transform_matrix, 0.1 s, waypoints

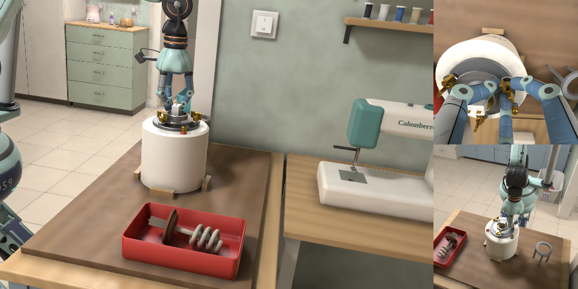R 464 118 213, 1 0 -100, 42 91 0, 13, tips 0 -13 146, 14 7 147, -12 7 146. Base. Camera 760 -838 494, -16 92 -36, 97 21 10
matrix: -0.909 0.417 0.005 0.464 0.417 0.909 -0.004 0.118 -0.006 -0.001 -1.000 0.213; gripper: 0.013; thumb: 0.000 -0.013 0.146; index: 0.014 0.007 0.147; middle: -0.012 0.007 0.146
base: 0.000 0.000 0.000

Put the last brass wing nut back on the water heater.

matrix: -0.911 0.411 0.004 0.463 0.411 0.911 -0.003 0.119 -0.005 -0.001 -1.000 0.213; gripper: 0.034; thumb: 0.000 -0.026 0.146; index: 0.021 0.012 0.146; middle: -0.022 0.013 0.146
